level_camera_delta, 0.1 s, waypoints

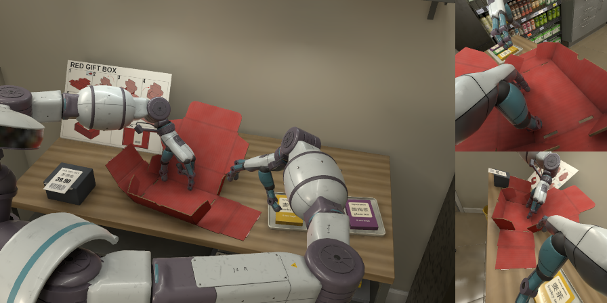R 95 953 1085, -11 98 -16, -65 5 76, 119, tips 21 -40 133, 30 156 134, 6 157 135. L -151 1034 1249, -10 98 -19, -90 -1 45, 53, tips 21 -8 154, 21 -108 155, 9 -54 93. Base. Camera 1057, 1 59 81, 100 -2 0

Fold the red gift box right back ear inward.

R485500505495514509500t500499499i500500500m500500500 L490490490499500501499t500503499i501504500m500500500 B500500500
